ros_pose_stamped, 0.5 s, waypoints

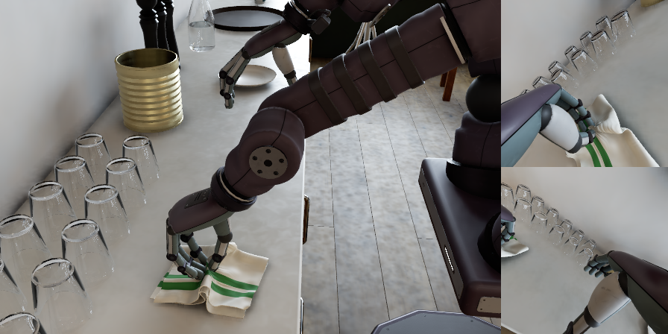R 551 36 188, 0 0 -100, 100 0 0, 114, tips 15 -24 137, 21 109 141, 4 109 141, -13 110 136, -28 111 118. L 619 310 37, -2 0 -100, -99 14 2, 0, tips 14 -30 140, 22 -45 141, 4 -45 141, -13 -42 136, -28 -45 121. Camera 485 873 554, 10 -85 -52, -99 -11 0
right_pose: {position: {x: 0.5515, y: 0.0363, z: 0.1881}, orientation: {x: -0.707, y: -0.707, z: 0.001, w: 0.000}}
right_gripper: {position: 0.1142}
right_thumb: {thumb_x: 0.0151, thumb_y: -0.0244, thumb_z: 0.1374}
right_index: {index_x: 0.0211, index_y: 0.1092, index_z: 0.1406}
right_middle: {middle_x: 0.0039, middle_y: 0.1095, middle_z: 0.1405}
right_ring: {ring_x: -0.0126, ring_y: 0.1100, ring_z: 0.1359}
right_little: {little_x: -0.0281, little_y: 0.1111, little_z: 0.1182}
left_pose: {position: {x: 0.6194, y: 0.3096, z: 0.0372}, orientation: {x: 0.655, y: -0.755, z: -0.007, w: 0.006}}
left_gripper: {position: 0.0000}
left_thumb: {thumb_x: 0.0145, thumb_y: -0.0305, thumb_z: 0.1402}
left_index: {index_x: 0.0215, index_y: -0.0453, index_z: 0.1410}
left_middle: {middle_x: 0.0036, middle_y: -0.0452, middle_z: 0.1408}
left_ring: {ring_x: -0.0127, ring_y: -0.0421, ring_z: 0.1360}
left_little: {little_x: -0.0277, little_y: -0.0452, little_z: 0.1208}

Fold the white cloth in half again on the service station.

right_pose: {position: {x: 0.5513, y: 0.0362, z: 0.1880}, orientation: {x: -0.707, y: -0.707, z: 0.001, w: 0.000}}
left_pose: {position: {x: 0.6190, y: 0.3103, z: 0.0551}, orientation: {x: 0.655, y: -0.755, z: -0.013, w: 0.011}}
left_thumb: {thumb_x: 0.0157, thumb_y: -0.0412, thumb_z: 0.1375}
left_index: {index_x: 0.0205, index_y: -0.0394, index_z: 0.1383}
left_middle: {middle_x: 0.0038, middle_y: -0.0424, middle_z: 0.1393}
left_ring: {ring_x: -0.0126, ring_y: -0.0426, ring_z: 0.1360}
left_little: {little_x: -0.0277, little_y: -0.0451, little_z: 0.1209}
